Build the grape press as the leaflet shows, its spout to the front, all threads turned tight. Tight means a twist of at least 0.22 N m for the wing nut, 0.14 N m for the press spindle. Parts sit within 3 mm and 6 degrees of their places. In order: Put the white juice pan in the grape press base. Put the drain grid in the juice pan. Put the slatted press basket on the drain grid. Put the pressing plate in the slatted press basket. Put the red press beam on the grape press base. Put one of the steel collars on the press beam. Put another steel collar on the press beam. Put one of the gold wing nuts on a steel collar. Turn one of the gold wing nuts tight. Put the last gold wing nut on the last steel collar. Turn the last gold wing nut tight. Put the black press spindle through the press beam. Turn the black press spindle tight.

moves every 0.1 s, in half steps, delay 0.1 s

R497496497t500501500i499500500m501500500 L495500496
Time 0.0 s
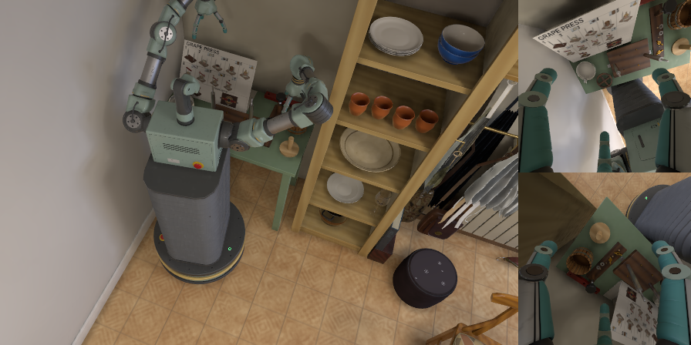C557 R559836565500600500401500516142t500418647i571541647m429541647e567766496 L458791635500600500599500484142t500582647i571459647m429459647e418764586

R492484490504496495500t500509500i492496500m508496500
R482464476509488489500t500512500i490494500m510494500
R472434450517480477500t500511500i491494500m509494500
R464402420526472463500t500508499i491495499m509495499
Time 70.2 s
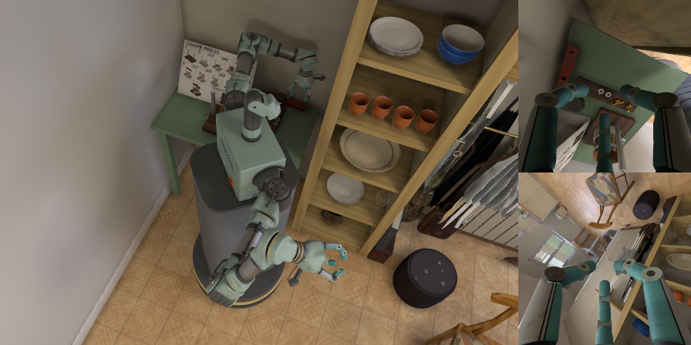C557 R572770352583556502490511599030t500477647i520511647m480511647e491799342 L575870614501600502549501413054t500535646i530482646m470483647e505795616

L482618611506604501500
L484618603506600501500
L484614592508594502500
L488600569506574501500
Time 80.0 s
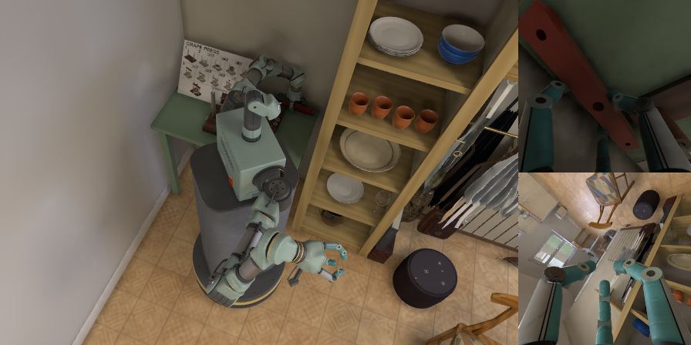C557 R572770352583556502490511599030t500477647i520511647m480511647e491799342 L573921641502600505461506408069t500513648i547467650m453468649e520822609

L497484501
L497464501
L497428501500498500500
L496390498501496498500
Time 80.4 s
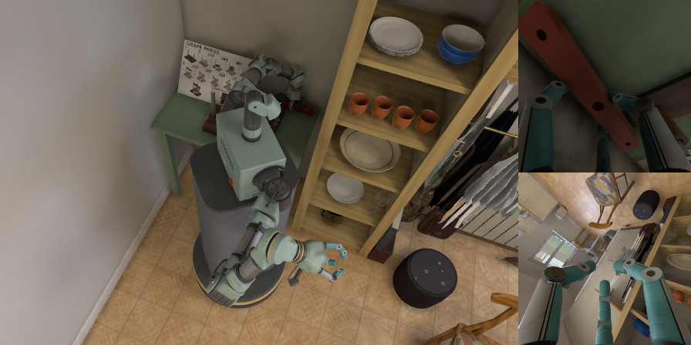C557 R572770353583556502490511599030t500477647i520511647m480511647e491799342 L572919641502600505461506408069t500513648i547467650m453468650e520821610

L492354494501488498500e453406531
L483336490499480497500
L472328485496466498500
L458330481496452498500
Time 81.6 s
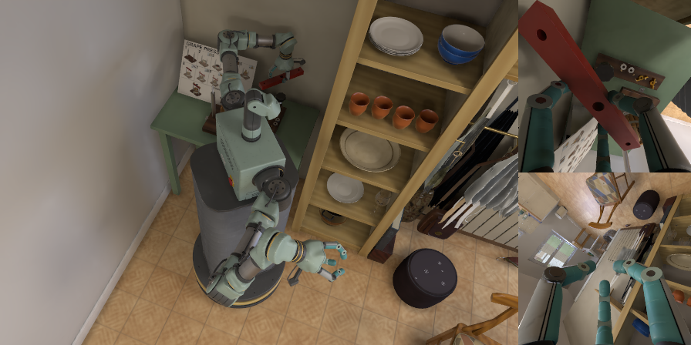C557 R572770353583556502490511599030t500477647i520511647m480511647e491799342 L551860632502600502548501412069t500513648i547467650m453468650e482795616

L397448455495392502500
L395456454495392502500
L394462454495392502500
L394468454497394503500e407538462
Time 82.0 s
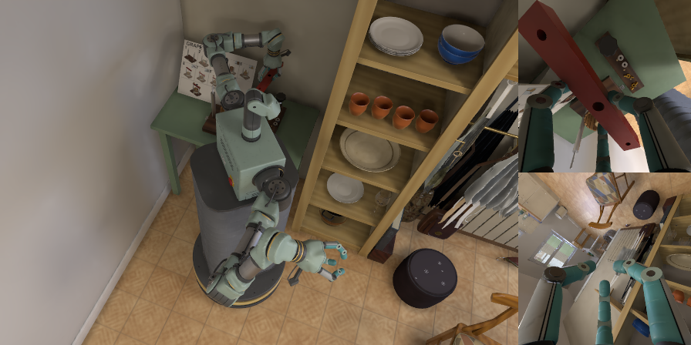C557 R572770353583556502490511599030t500477647i520511647m480511647e491799342 L533851625501600500591499458069t500513648i547467650m453468650e466798612

L394470454496394505500e413544460
L394474454496394505500
L395476454496394505500
L397480455498394505500e414520448
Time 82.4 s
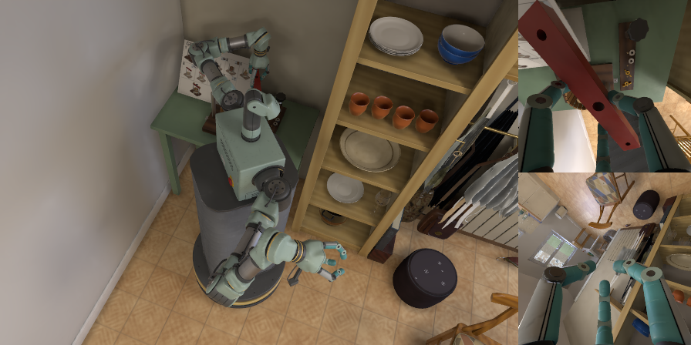C557 R572770353583556502490511599030t500477647i520511647m480511647e491799342 L519848619500600498600500507069t500513648i547467650m453468650e452804606

L399482456497394507500e416500444
L401486457497394507500e414488439
L403490458497396507500e416486433
L411498459497402507500e421488433
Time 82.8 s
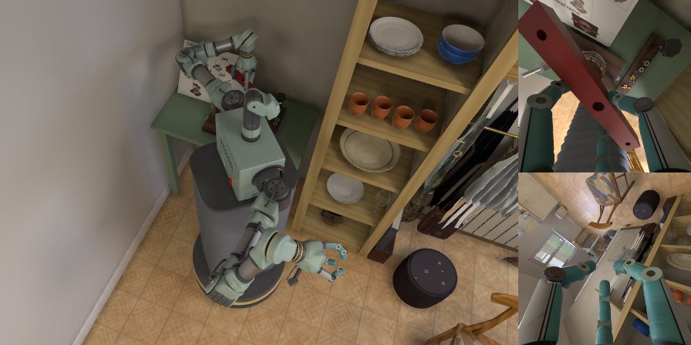C557 R572770353583556502490511599030t500477647i520511647m480511647e491799342 L501846612499600496576503565069t500513648i547467650m453468650e439807598

L425508466498416505500e435500440
L444520474498434505500e452508452
L465524484498458504500
L482524492
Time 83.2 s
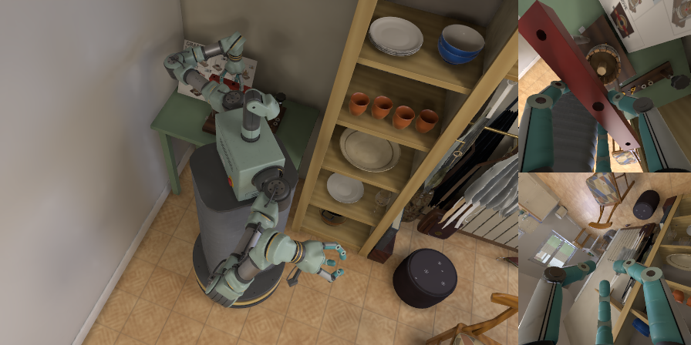C557 R571770352583556502490511599030t500477647i520511647m480511647e491799342 L489848607499600494540505591069t500513648i547467650m453468650e427807588

L495520498
L501514498
hold
hold
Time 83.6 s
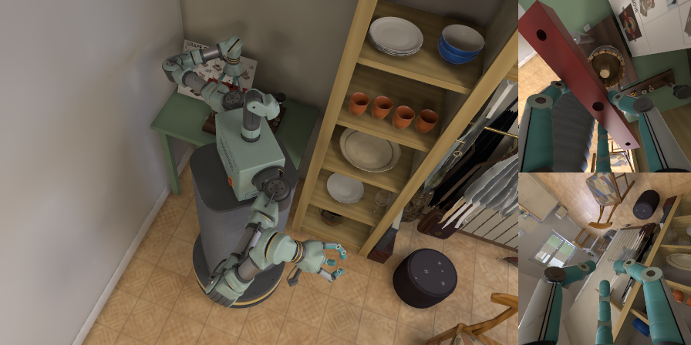C557 R572770353583556502490511599030t500477647i520511647m480511647e491799342 L488852606498600494535506594069t500513648i547467650m453468650e425808585

L501496498
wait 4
L504494500
hold
hold
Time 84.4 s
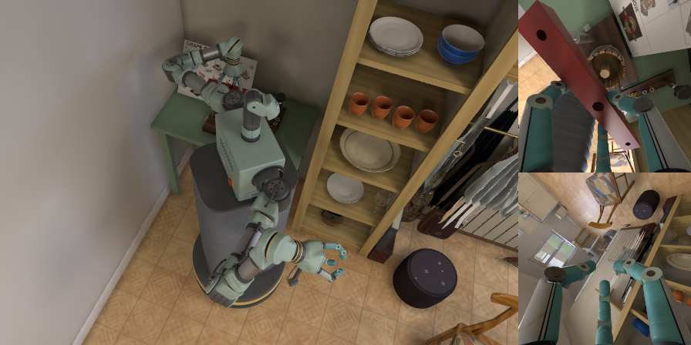C557 R572770353583556502490511599030t500477647i520511647m480511647e491799342 L488852606498600494535506594069t500513648i547467650m453468650e425809585

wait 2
L503496497
L505500498499502502500
L505504498
L504508500
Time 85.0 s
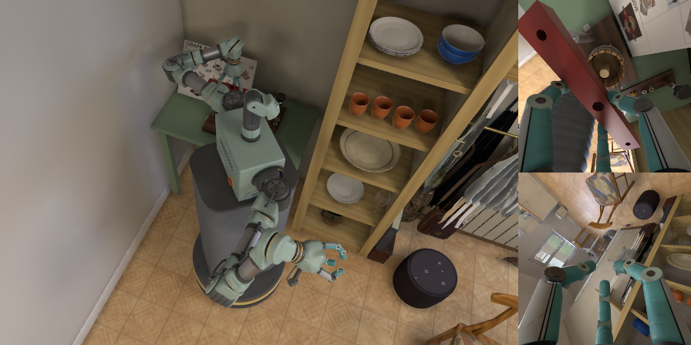C557 R572770353583556502490511599030t500477647i520511647m480511647e491799342 L488852606498600494535506593069t500513648i547467650m453468650e426809585

L503510499
L503510499
L501510498
L501510498
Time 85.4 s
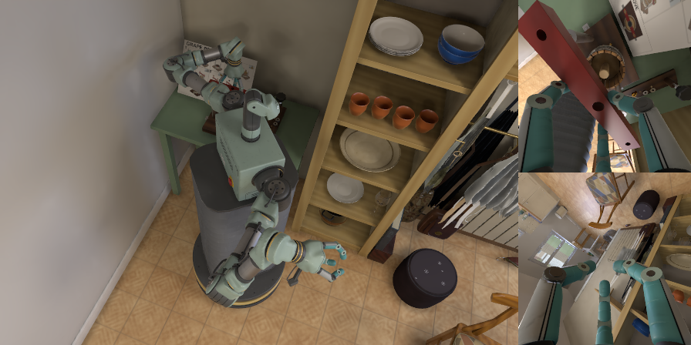C557 R572770353583556502490511599030t500477647i520511647m480511647e491799342 L489854606498600494536507593069t500513648i547467650m453468650e426809586

L501510498
L501510498
L501510498
L503510499
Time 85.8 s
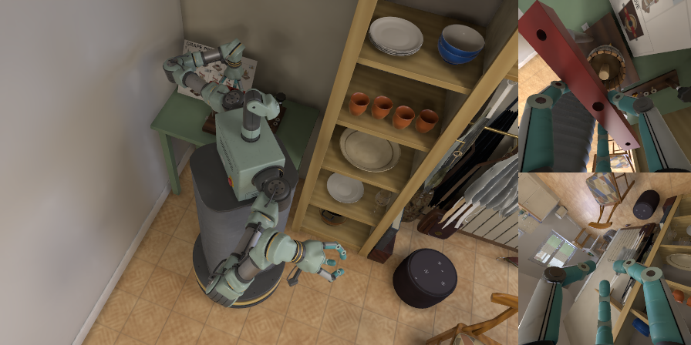C557 R572770353583556502490511599030t500477647i520511647m480511647e491799342 L489857606498600494536507593069t500513648i547467650m453468650e426810585

L503510499
L503510499
L501510498
L503510499e501512498
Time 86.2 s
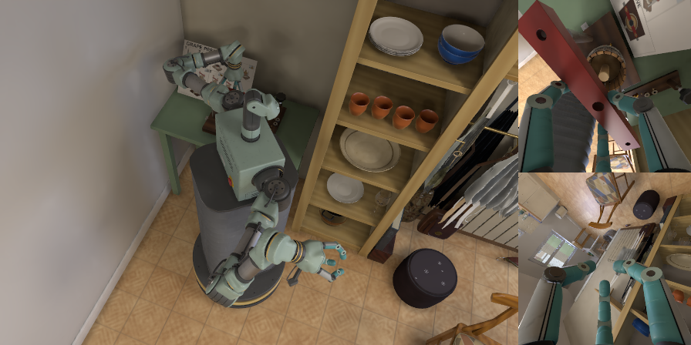C557 R572770353583556502490511599030t500477647i520511647m480511647e491799342 L489859606498600494536507593069t500513648i547467650m453468650e426811585

L501510498
L501510498
L501510498
L503510499
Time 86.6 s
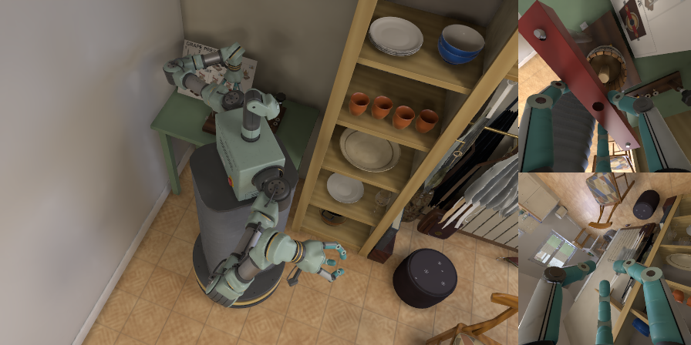C557 R572770353583556502490511599030t500477647i520511647m480511647e491799342 L489861606498600494536507593069t500513648i547467650m453468650e426813585

L503508499
L503508499
L501510498
L501510498
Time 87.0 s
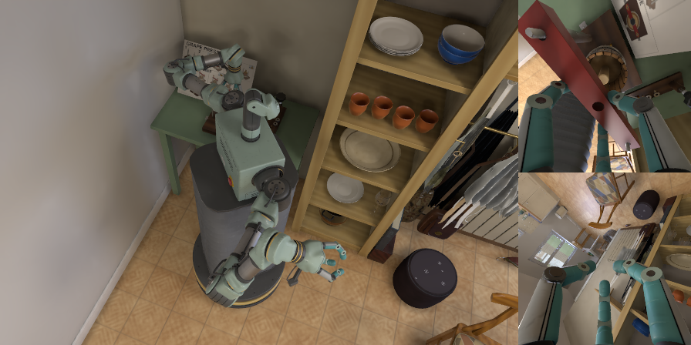C557 R572770353583556502490511599030t500477647i520511647m480511647e491799342 L489864606498600494536507593069t500513648i547467650m453468650e426814584

L501510498
L503510499
L503508499
hold
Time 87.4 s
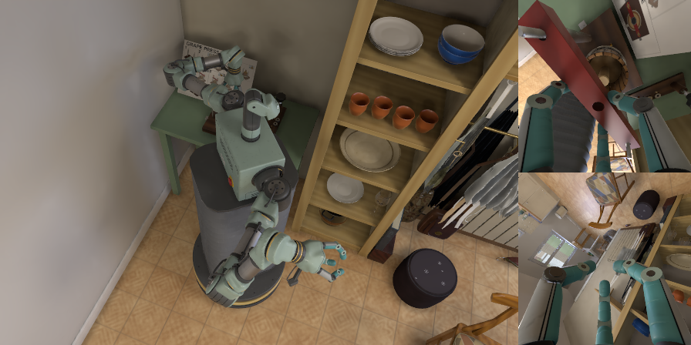C557 R572770353583556502490511599030t500477647i520511647m480511647e491799342 L489866606498600494536507593069t500513648i547467650m453468650e426814584

L501494498
hold
hold
hold
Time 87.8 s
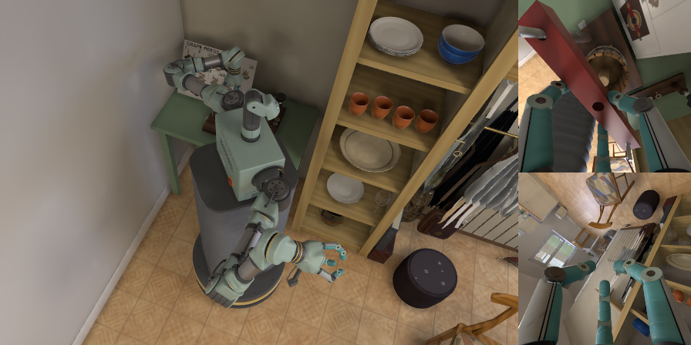C557 R572770352583556503490511599030t500477647i520511647m480511647e491799342 L489867606498600494536507593069t500513648i547467650m453468650e426814584

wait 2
Lt500499499i501502501m500505501
Lt500509498i509495500m490494500
L502496501i511494499m487493499
Lt500509497i514492497m484491496
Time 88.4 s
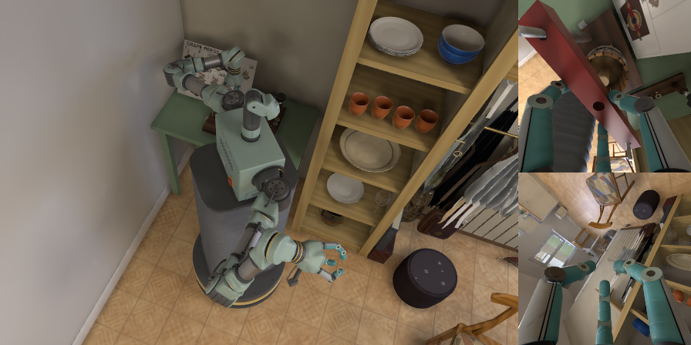C557 R572770352583556502490511599030t500477647i520511647m480511647e491799342 L489867606498600494536507593071t500515649i548466650m452468650e426814584

L502502501t500511499i513495497m486493497
L502502501502502501500t500513500i508499498m493498498
Lt500508501i503503498m498502499
hold
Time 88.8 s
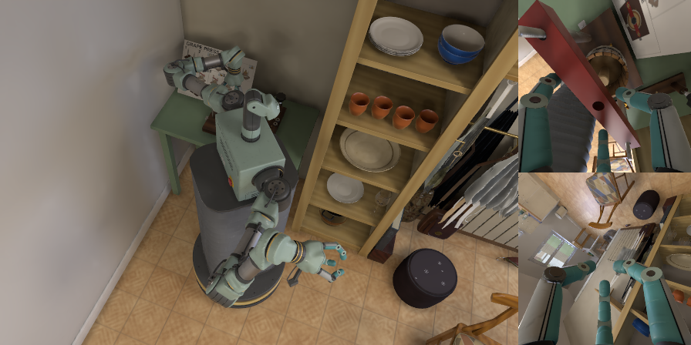C557 R572770352583556503490511599030t500477647i520511647m480511647e491799342 L489867606498600494536507593106t500529646i564459648m434459647e426814584

L501498498500500500500t500500501
Lm500501500
Lt500499500
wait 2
L500486500i501501500
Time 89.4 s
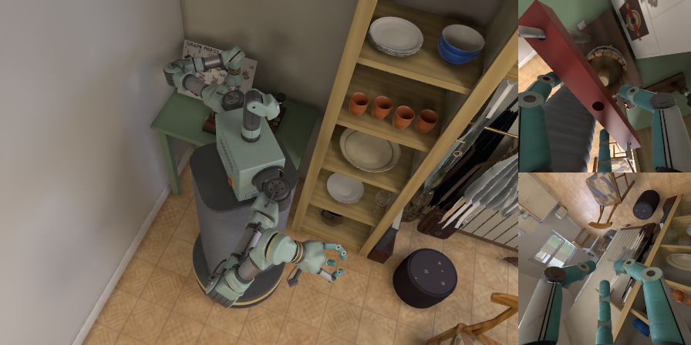C557 R572770352583556503490511599030t500477647i520511647m480511647e491799342 L489867606497600494536506593105t500532647i564462647m435462647e426814584

L500472500
L500458500
L503454499
L503462499
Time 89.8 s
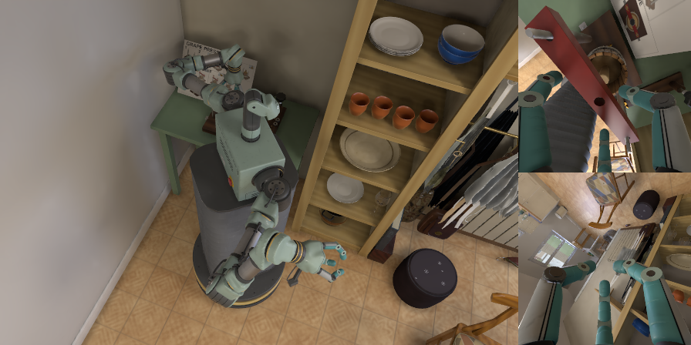C557 R572770352583556502490511599030t500477647i520511647m480511647e491799342 L489863606498600494536506593105t500532647i565463647m436462647e425813584

hold
hold
hold
hold
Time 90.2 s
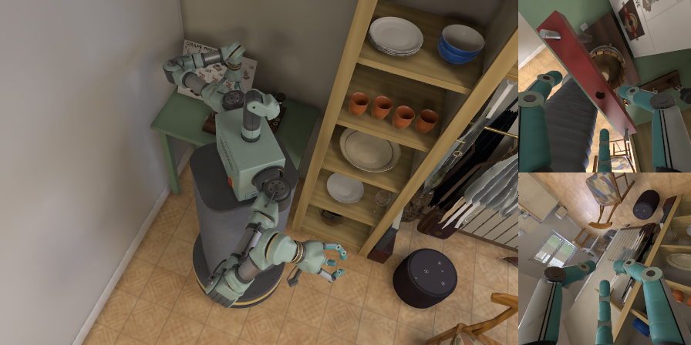C557 R572770352583556503490511599030t500477647i520511647m480511647e491799342 L489859606497600494536506593105t500532647i565463647m436462647e426811585

L511480501500494500500t500495500i496502500m503502500
L526462501502484501500t500494500i490506500m510506500
L565448501504464502500t500494500i490506500e554496555
L606448500504444502500t500495500i490505500m509506500e590500583
L642458501505426502500i490506500m509506500e624500603
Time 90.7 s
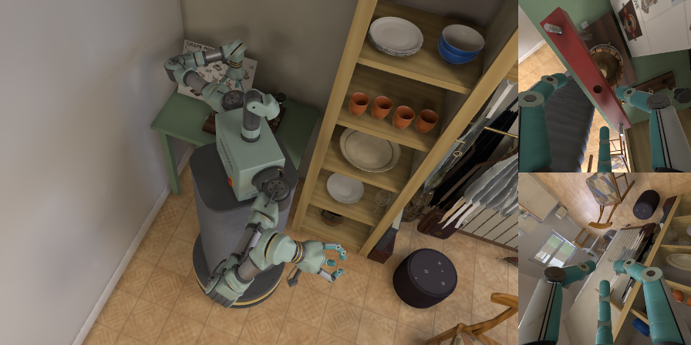C557 R572770352583556503490511599030t500477647i520511647m480511647e491799342 L492855606498600495530506595090t500527647i557468647m443467647e428809588

L664470502505416502500i490506500m510506500
L670490503506412501500i490506500m510505500
L668512502506414501500i490506500m510506500
L654548500505418498500i489506500m510506500
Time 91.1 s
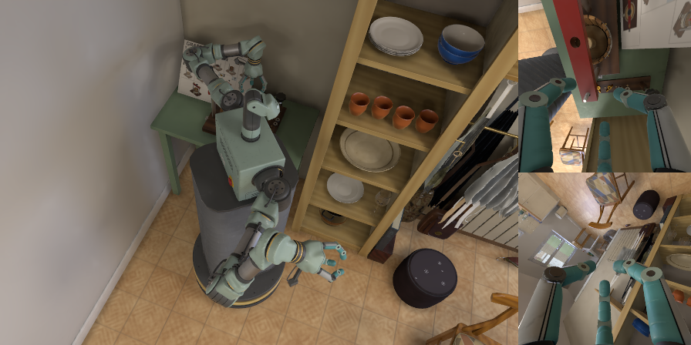C557 R572770352583556502490511599030t500477647i520511647m480511647e491799342 L515850607498600497489503599071t500524647i546474647m453473647e448808604

L636584501505426498500i489506500m510506500
L608620499503438497500i489506500m510506500
L584646499503450497500i489506500m511506500
L560662499502464496500i489506500m511506500
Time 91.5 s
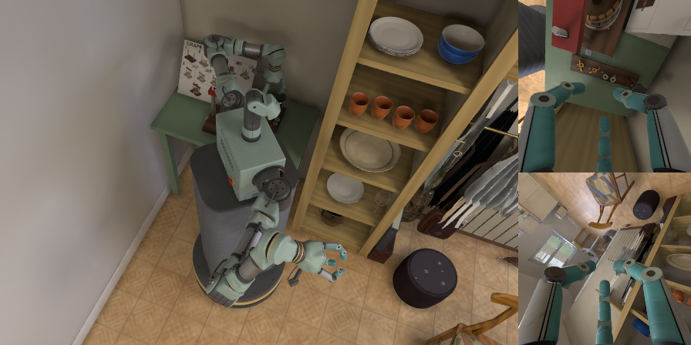C557 R572770352583556503490511599030t500477647i520511647m480511647e491799342 L537860607498600500451499587053t500524647i534481647m465480647e469798613

L540670499500474496500i490506500m511506500
L525666498499482497500t500497499i496502499m504502499
L512656497499488497500t500489496i488507495m512507495
L505632498t500499499i498501499m503502499e546554501
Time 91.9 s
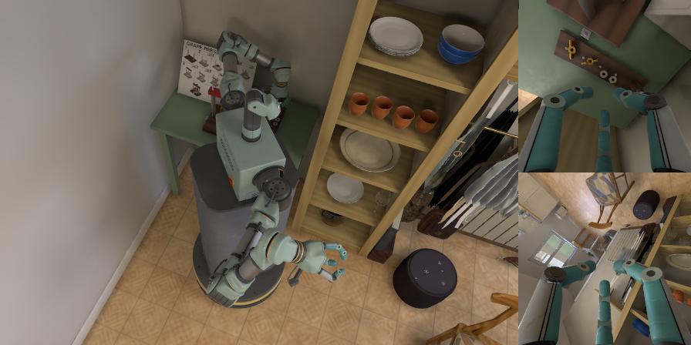C557 R572770352583556503490511599030t500477647i520511647m480511647e491799342 L546882607499600500438499578037t500524647i523487647m475486647e484797616

L499604497t500495498i490506497m510506497
L498570499t500507502i503499502m499499502
L496546498
L498526499t500505502m496498502
